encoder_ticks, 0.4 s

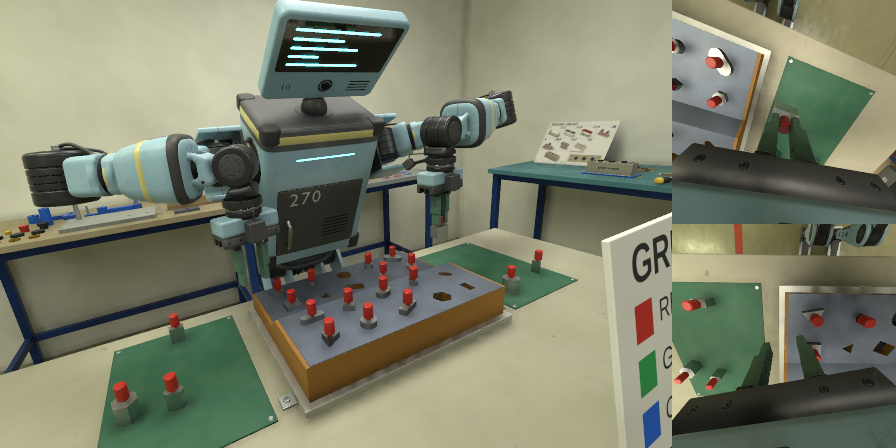R joints 125 66 -96 133 -85 90 -127, 369 -274 110, 0 0 -100, -24 97 0, 34. L joints 136 49 -104 130 -78 83 -94, 374 191 131, 0 1 -100, -12 99 1, 15. Torso joints 422. Base. Camera 965 -391 378, -86 43 -29, 47 88 -7
3469,2801,960,3561,1081,3067,599,34,3598,2600,860,3526,1160,2994,976,15,422,0,0,2048

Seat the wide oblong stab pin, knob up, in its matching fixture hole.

3452,2885,962,3426,1060,3081,444,34,3584,2384,904,3415,1193,2977,1004,11,423,0,0,2048
